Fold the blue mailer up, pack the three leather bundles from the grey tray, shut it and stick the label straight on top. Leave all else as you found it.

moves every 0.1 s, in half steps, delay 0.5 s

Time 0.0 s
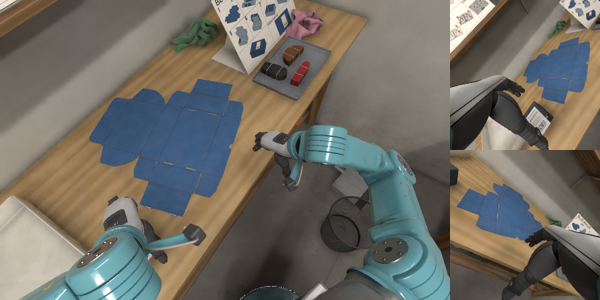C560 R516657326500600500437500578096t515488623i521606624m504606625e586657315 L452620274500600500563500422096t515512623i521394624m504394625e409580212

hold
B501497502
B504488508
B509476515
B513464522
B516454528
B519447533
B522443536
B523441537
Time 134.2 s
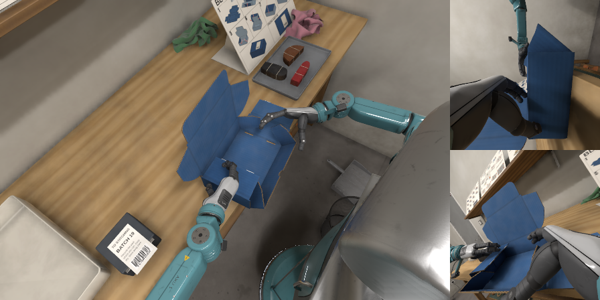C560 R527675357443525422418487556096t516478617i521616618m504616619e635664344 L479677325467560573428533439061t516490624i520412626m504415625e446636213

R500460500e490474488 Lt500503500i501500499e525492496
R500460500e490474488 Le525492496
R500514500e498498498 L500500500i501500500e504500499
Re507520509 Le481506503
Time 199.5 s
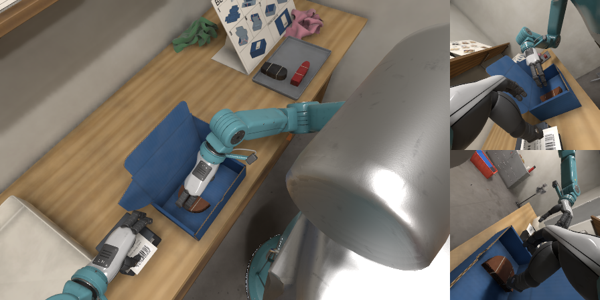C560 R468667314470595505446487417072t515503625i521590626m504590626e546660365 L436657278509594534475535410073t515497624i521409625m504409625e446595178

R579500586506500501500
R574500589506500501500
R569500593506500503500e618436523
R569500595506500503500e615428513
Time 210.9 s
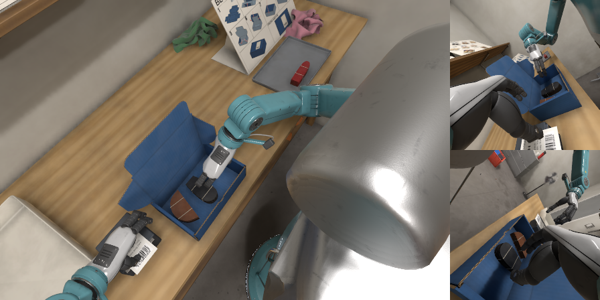C560 R480669328479596516441500419049t515516624i521578625m504581625e555653377 L436657278509594534475535410073t515497624i521409625m504409625e446595178

R506516602492534513500
R493520606494534515500
R491520608494534515500
R491520606492536515500
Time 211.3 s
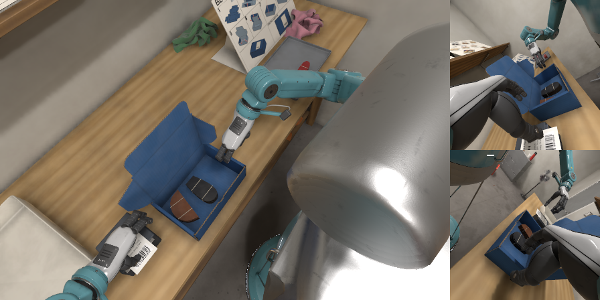C560 R492669346485599508433496425050t515514624i521579625m504580625e576649383 L436657278509594534475535410073t515497624i521409625m504409625e446595178

R500518597494536513500
R512514585498536512500
R524510574503536508500
R529508567506536503500
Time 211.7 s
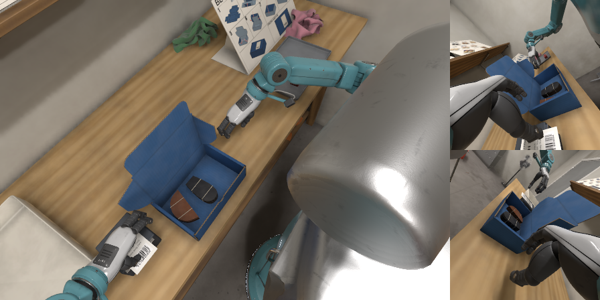C560 R491672368477597507418484444051t515514624i521579625m504580625e590646384 L436657278509594534475535410073t515497624i521409625m504409625e446595178

R533508563508536499500e534492491
R536506562510538497500
R538506560510538497500
R540504560510538497500
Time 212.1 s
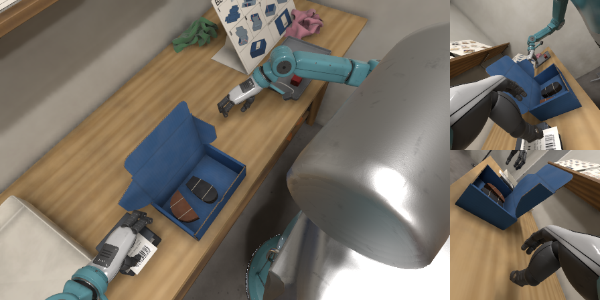C560 R493675387471595511408476468051t515514624i521579625m504580625e598644382 L436657278509594534475535410073t515497624i521409625m504409625e446595178

R544504559511538495500
R546504557511538495500
R552504558511538495500
R560502557509536495500
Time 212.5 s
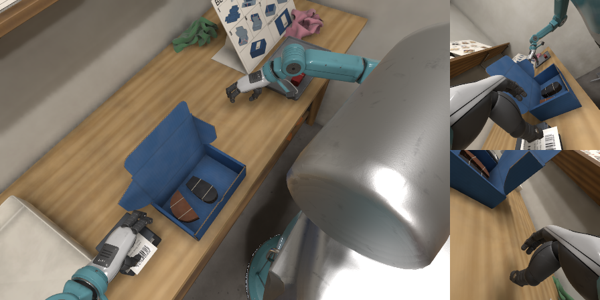C560 R501676401477594524403478492051t515514624i521579625m504580625e605643380 L436657278509594534475535410073t515497624i521409625m504409625e446595178

R570500559506534489500
R581500558503530482500e523484495
R587500557501526478500
R591502554499524476500
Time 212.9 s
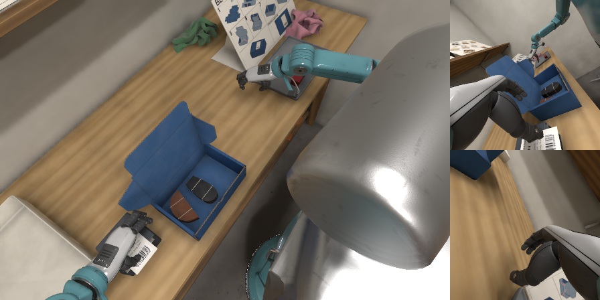C560 R511677414487593535404480518051t515514624i521579625m504580625e610643377 L436657278509594534475535410073t515497624i521409625m504409625e446595178

R596500550501524478500
R598498547501524480500
R599498543499522480500
R599498541499520480500
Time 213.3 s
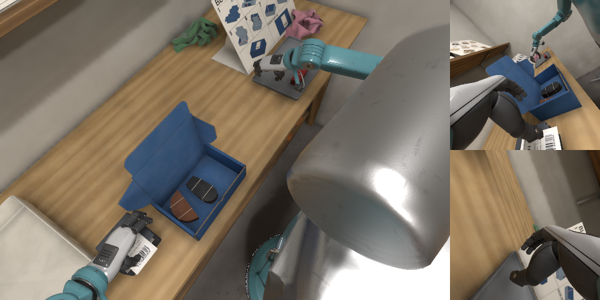C560 R528677426505592539408489538051t515514624i521579625m504580625e616640375 L436657278509594534475535410073t515497624i521409625m504409625e446595178

R578500531500516484500
R540500514
hold
hold
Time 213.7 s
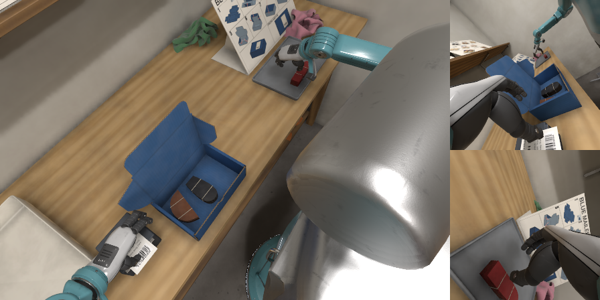C560 R549677436525590536415503553051t515514624i521579625m504580625e621636373 L436657278509594534475535410073t515497624i521409625m504409625e446595178

hold
hold
R487516494 L529512526496508501500t500503500i500497500m500498500e482496524
R477530491 L557522553492516503500t500508500i500492500m500492500e463492557
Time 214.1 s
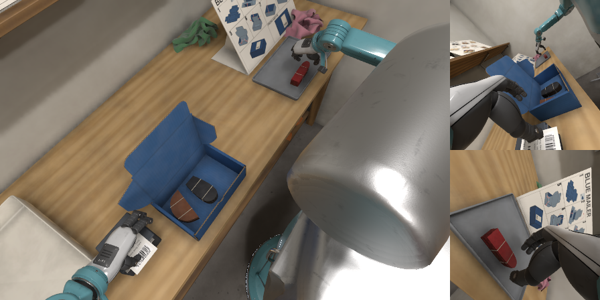C560 R560677440534588534420508559051t515514624i521579625m504580625e624636371 L436657278509594534475535410073t515497624i521409625m504409625e446595178

R479538493 L571528567492518503500t500513500i500490501m500487500e457496573
R487538494 L571526567492518503500t500512499i500491500m500487500e458498579
R493534495 L573526565492518503500i500494499e461496589
R496530497 L573526567491518505500i500496499e465486602
R500526500 L571526567491518505500e474480613
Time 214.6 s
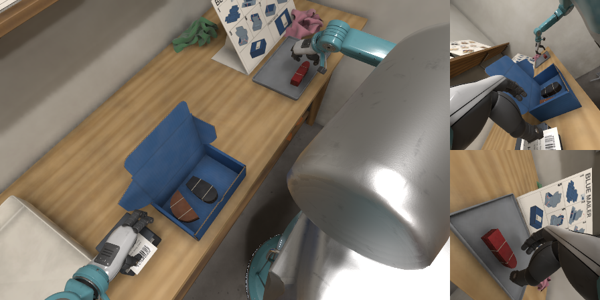C560 R558679439534588534420508559051t515514624i521579625m504580625e623636372 L440658281509595531471533410076t515499624i521408625m504408626e443594184

R500522500 L566522562493518503500e484480611
L543516539496512501500
R500504500
hold
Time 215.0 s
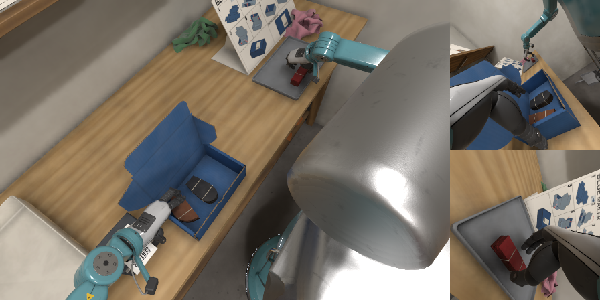C560 R556686438534588534420509559051t515514624i521579625m504580625e621639372 L455664295511597523458526413096t515512623i521397625m504394626e434592203

hold
hold
hold
Rt500506500i500494500m500495500 L500532500
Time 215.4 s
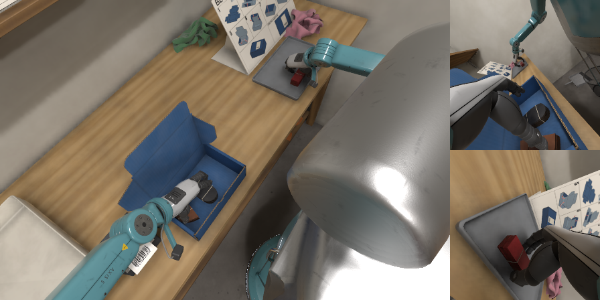C560 R556690439534588534420508559051t515514624i521579625m504580625e621640372 L467669306511598517449520416096t515512623i521395624m504393626e432589219

Rt500511500i500489500m500489500 L500564500
Rt500512500i500488500m500488500 L500574502
Rt500511500i500488500m500488500 L500562502
Rt500499500i500497500m500497500 L500548500
